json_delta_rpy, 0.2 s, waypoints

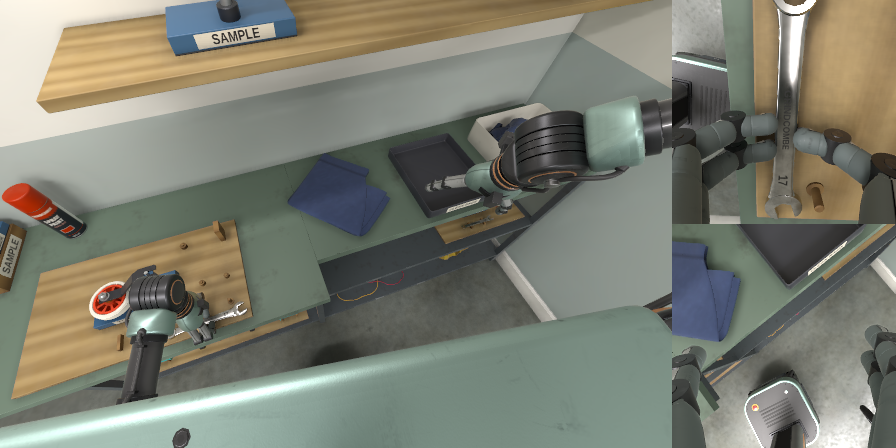R 418 -340 1127, 40 -12 -91, -43 -90 -7, 126, tips 0 -75 146, 12 74 147, -12 74 147. L 339 291 834, 0 0 -100, 98 18 0, 11, tips 0 16 130, 12 -12 131, -12 -13 131. Base. Camera 120 -13 1574, 52 -9 -85, -17 -99 0

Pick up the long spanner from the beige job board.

{"right": {"position": {"x": 0.2, "y": 0.4, "z": 0.0}}, "left": {"position": {"x": -0.3, "y": -0.4, "z": -1.6}, "rotation": {"roll": -0.1, "pitch": 0.0, "yaw": 0.0}, "thumb": {"thumb_x": 0.0, "thumb_y": 1.0, "thumb_z": 0.0}, "index": {"index_x": 0.0, "index_y": -1.0, "index_z": 0.0}, "middle": {"middle_x": 0.0, "middle_y": -1.0, "middle_z": 0.0}}, "base": {"forward": 0.0, "left": -0.1, "turn_left": 0.0}}
